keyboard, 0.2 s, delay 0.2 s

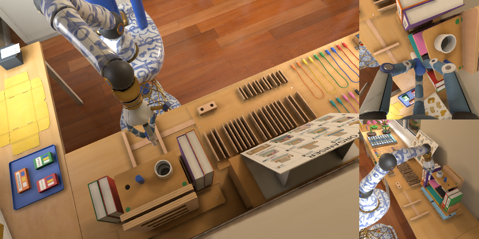R -165 732 294, 12 96 -27, -47 -18 -87, 18, tips 0 -17 146, 14 9 145, -16 9 145. Base. Camera 1129, -8 90 42, 100 9 0

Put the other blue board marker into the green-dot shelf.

> a21 r18 s36 e1 x15
